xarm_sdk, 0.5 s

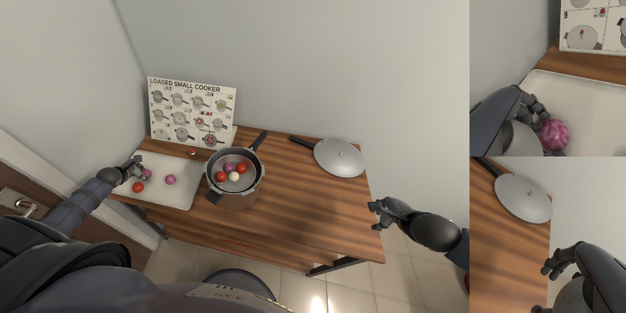R 437 -361 132, -1 0 -100, 96 -27 -1, 42, tips 14 18 124, 24 75 126, 7 76 125, -10 40 66, -21 39 59. L 445 525 19, 26 -23 -94, -66 -75 0, 32, tips 15 -13 125, 15 -78 126, 6 -43 74, -10 -40 66, -21 -39 60. Base. Camera 122 19 726, 58 16 -80, 26 -96 0
right.set_servo_cartesian([437.4, -361.2, 131.8, -179.6, 0.3, 74.6])
right.set_gripper_position(375)
right.move_thumb(14.5, 17.8, 124.0)
right.move_index(23.9, 74.9, 125.5)
right.move_middle(6.5, 75.5, 125.1)
right.move_ring(-9.8, 40.1, 65.8)
right.move_little(-21.0, 39.2, 59.3)
left.set_servo_cartesian([445.0, 524.5, 19.0, 179.9, -20.1, -41.0])
left.set_gripper_position(286)
left.move_thumb(15.5, -13.4, 124.6)
left.move_index(14.9, -78.1, 125.6)
left.move_middle(6.1, -43.4, 73.9)
left.move_ring(-9.6, -40.1, 66.2)
left.move_little(-21.4, -39.4, 59.6)
base.move(0.0, 0.0, 0.0)

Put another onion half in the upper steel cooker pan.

right.set_servo_cartesian([437.5, -361.0, 131.9, -179.6, 0.3, 74.6])
right.set_gripper_position(373)
right.move_thumb(14.6, 17.8, 124.0)
right.move_middle(6.5, 74.9, 125.0)
right.move_ring(-9.9, 40.0, 65.8)
right.move_little(-20.8, 39.3, 59.4)
left.set_servo_cartesian([445.1, 524.8, 18.7, 179.9, -20.1, -41.1])
left.set_gripper_position(96)
left.move_thumb(15.3, -23.7, 123.9)
left.move_index(16.0, -64.9, 123.9)
left.move_middle(6.1, -43.2, 73.3)
left.move_ring(-9.6, -40.1, 64.2)
left.move_little(-21.4, -39.4, 58.6)
